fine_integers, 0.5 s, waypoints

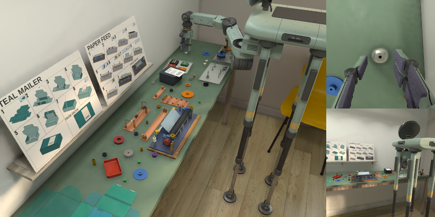R 730 -433 829, 0 1 -100, 97 -26 -1, 50. Base. Camera -6 1540 1826, 34 -72 -61, -90 -43 0
73002,-43338,82945,-24848,-19108,-14,5001,0,0,0

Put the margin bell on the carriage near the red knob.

72884,-43440,79884,-24891,-19155,4,5001,1,1,0
